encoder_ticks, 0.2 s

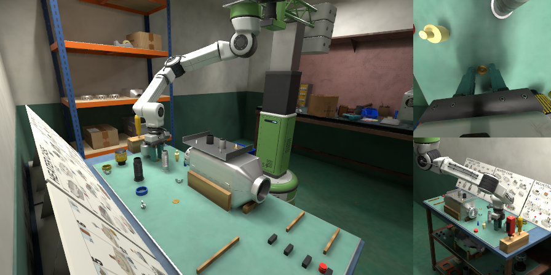R joints 66 77 -125 86 -103 55 -77, 723 -166 24, 0 0 -100, 97 25 0, 34. Torso joints 507. Base. Camera 1144 631 407, -65 -70 -30, -74 68 2
2802,2924,627,3026,876,2675,1173,34,507,0,0,2048

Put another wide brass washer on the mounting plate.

2800,2918,625,3019,874,2672,1171,27,507,0,0,2048
